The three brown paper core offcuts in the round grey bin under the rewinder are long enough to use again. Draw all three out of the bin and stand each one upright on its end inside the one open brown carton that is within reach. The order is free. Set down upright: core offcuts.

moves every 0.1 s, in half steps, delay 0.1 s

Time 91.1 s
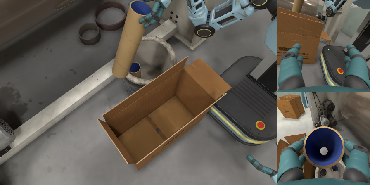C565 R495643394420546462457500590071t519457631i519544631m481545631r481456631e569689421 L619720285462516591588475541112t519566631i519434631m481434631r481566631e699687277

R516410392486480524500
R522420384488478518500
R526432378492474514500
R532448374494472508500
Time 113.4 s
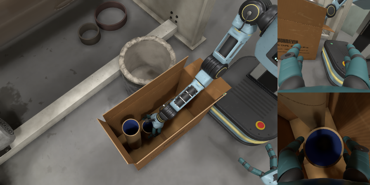C565 R505802332455588486471500596097t519443631i519556631m481556631r481444632e580712380 L619742285461516591588475541112t519566631i519434631m481434631r481566631e699708277

R508380494504498500500
R506360492508496500500
R504352488510494500500e530508502
R500350486512492500500
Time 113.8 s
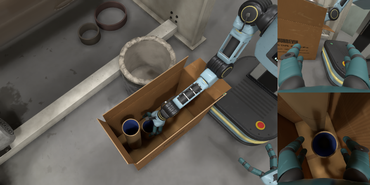C565 R506787331455588487470498595097t519443631i519556631m481556631r481444632e589716382 L619742285461515591588475541112t519566631i519434631m481434631r481566631e699708277

R498348484512492500500
R496348484514490502500
R496348486514490504500
R496348488514488508500
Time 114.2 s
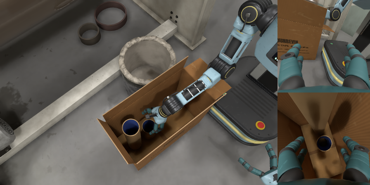C565 R505763329455589491466492594097t519443631i519556631m481556631r481444632e591716380 L619742285462515591588475541112t519566631i519434631m481434631r481566631e699708277

R500348494514486512500
R502348500512486514500e478488486
R504348510510484518500e478492496
R504350520508482520500t500499500i500501500m500501500r500499500
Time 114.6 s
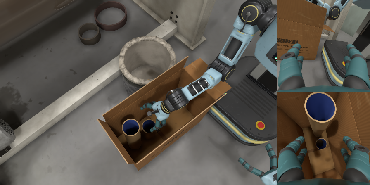C565 R505739327451587494459483590097t519443631i519556631m481556631r481444632e588714377 L619742285461515591588475541112t519566631i519434631m481434631r481566631e699708277

R506354534504480524500
R507360548502480526500
R503368568498478526500
R497380588498476526500
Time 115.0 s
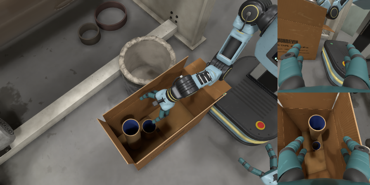C565 R506715332441580490453475585098t519442631i519557631m481557631r481443632e586714378 L619742285461515591588475541112t519566631i519434631m481434631r481566631e699708277

R488400608496474524500e477512558
R482418622496472522500e477512568
R474440634496472518500e479512572
R470460642498472514500
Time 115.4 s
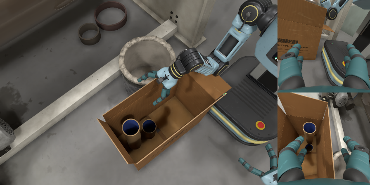C565 R504698347433572480445471578099t519442631i519557631m481557631r481443632e582716386 L619742285461515591588475541112t519566631i519434631m481434631r481566631e699708277

R468484646498470510500
R470504646500468506500
R474532642502464500500
R480556632504462496500
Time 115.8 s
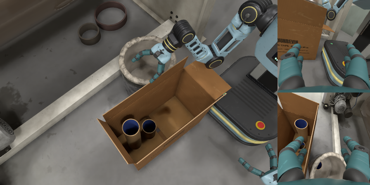C565 R499694369434567467434468568099t519442631i519557631m481557631r481443632e580717398 L619742285461515591588475541112t519566631i519434631m481434631r481566631e699708277

R488582618506458492500
R495600604508458488500
R503616588510456484500
R509624576512456482500
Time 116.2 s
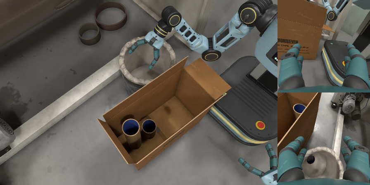C565 R496705389445571455419469550099t519442631i519557631m481557631r481443632e582718409 L619741285461516591588475541112t519566631i519434631m481434631r481566631e699708277

R513630562512456480500
R517632554514456480500
R519632544514458478500
R523630538516458478500
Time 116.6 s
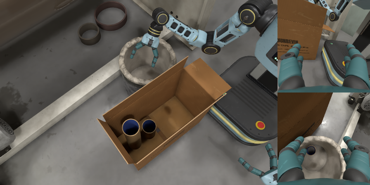C565 R498729400468579448405477523099t519442631i519557631m481557631r481443632e584717420 L619741285461516591588475541112t519566631i519434631m481434631r481566631e699708277

R524632532516458476500
R524634528518458476500
R524638524518460478500
R522638518516464480500
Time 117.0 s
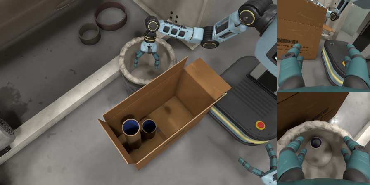C565 R501748405489586450401488501099t519442631i519557631m481557631r481443632e582715425 L619741285461516591588475541112t519566631i519434631m481434631r481566631e699708277

R520634512514472484500
R516622506510480488500
R510586502508488494500
hold
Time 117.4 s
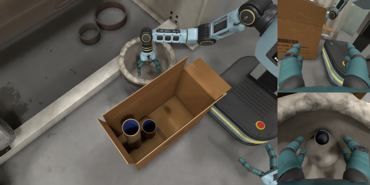C565 R505773407507590456402499482099t519442631i519557631m481557631r481443632e576712425 L619741285461516591588475541112t519566631i519434631m481434631r481566631e699708277

hold
hold
R502500500500500500500
hold
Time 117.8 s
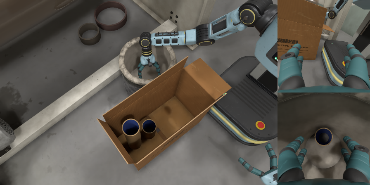C565 R505776407508590458402500480099t519442631i519557631m481557631r481443632e575712425 L619741285461516591588475541112t519566631i519434631m481434631r481566631e699708277

hold
R500504500 L500504500
R500516500e500518496 L500518500e498518500
R500532500e500536496 L500534500e500536500
R500544500e500550498 L502546500e502548500
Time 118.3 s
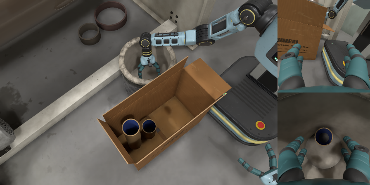C565 R505779407509590458402500480099t519442631i519557631m481557631r481443632e575714425 L619744285462516591588475541112t519566631i519434631m481434631r481566631e698710277

R500544500e500550498 L502544500e502548500
R500532500e500536500 L502532500e502534500
hold
hold
